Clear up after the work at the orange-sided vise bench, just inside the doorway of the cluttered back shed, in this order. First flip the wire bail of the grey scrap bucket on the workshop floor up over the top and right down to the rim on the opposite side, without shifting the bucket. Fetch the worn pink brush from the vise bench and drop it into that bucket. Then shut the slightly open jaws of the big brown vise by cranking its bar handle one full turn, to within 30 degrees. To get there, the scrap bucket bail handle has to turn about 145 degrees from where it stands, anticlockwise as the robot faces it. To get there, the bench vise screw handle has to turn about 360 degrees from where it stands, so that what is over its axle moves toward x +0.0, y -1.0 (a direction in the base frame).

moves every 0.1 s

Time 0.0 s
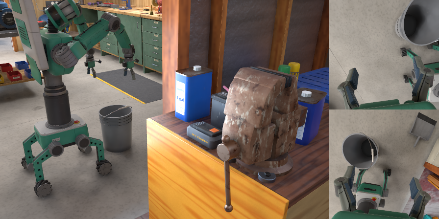C523 R433673806500600500557500418116e414563744 L344692879500600500557500418116e325556862

R500498499 L500498499
B500499497
B499498490
B497495481
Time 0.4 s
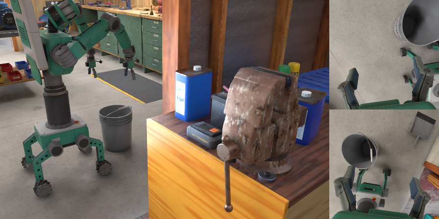C523 R435673803500600499556500417116e414563742 L347692878500600500556500417116e326556862

R500499498 B496493471
B495490462
B494488453
B493487445
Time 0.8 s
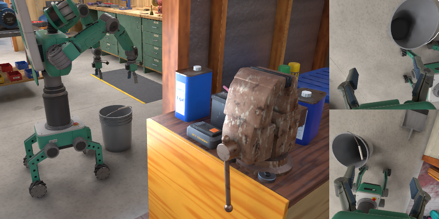C523 R442673783500600500545500411116e414563726 L364692868500600500545500411116e340556855

B492486438
B490484432
B489482427
B489481422
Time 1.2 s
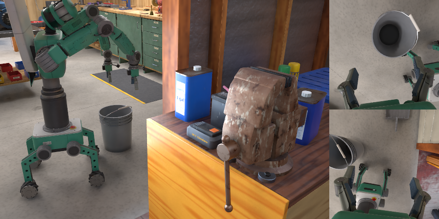C523 R449673747500600500526500403116e410563699 L390692847500600500526500403116e362556840

B489481419
B489481418
B489481418
B488481418
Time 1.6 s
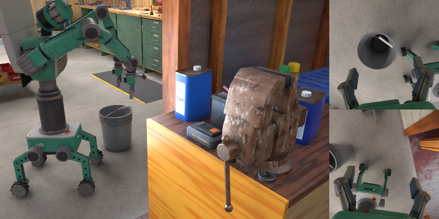C523 R447673705500600500502500400116e398563668 L414692816500600500502500400116e386556816

B488481420
B489482424
B490483428
B491484433
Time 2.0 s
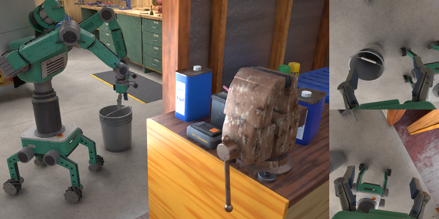C523 R436673667500600500479500402116e380563642 L429692783500600500479500402116e401556789

B492486440
B493488447
B494489455
B496491464
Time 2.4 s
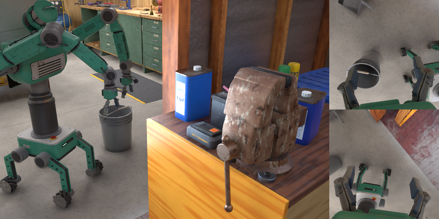C523 R425673644500600500465500406116e364563626 L434692759500600500465500406116e409556768

B497494474
B498496484
B499498493
hold
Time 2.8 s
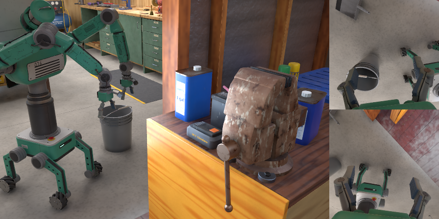C523 R421673638500600500461500408116e358563622 L435691753500600500461500408116e411556760

hold
hold
hold
hold
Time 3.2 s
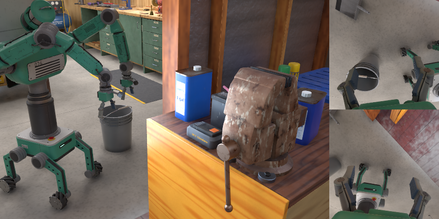C523 R421673638500600500461500408116e358564622 L435692753500600500461500408116e411556761

L496508518502504502492
L493519537504508505484
L492525545504509506500
L492524544504509506476
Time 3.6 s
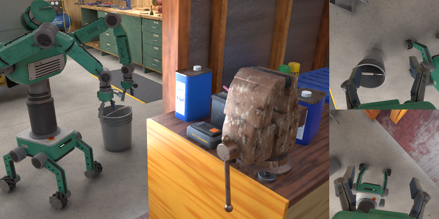C523 R421673638500600500461500408116e358564622 L433700767493600505452501413095e415562767

L491523545505509506500
L492523545505509506492
L492523544505509506500
L492523544505509506492
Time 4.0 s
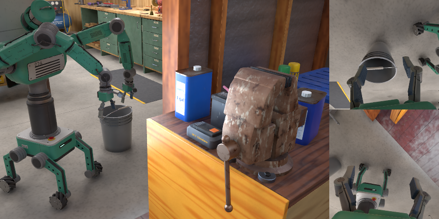C523 R421673638500600500461500408116e358563622 L429711787484598513440501420080e419573776

L492523544505509506500
L492524543505509505494
L492526539505508505500
L493528533504506504500
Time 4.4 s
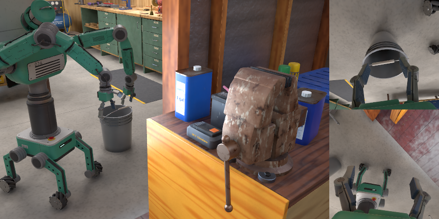C523 R421673638500600500461500408116e358563621 L426723804478595521431500428071e422586782

L494531522502504502500
L495532513501502501500
L496533506501501500500
L496531504
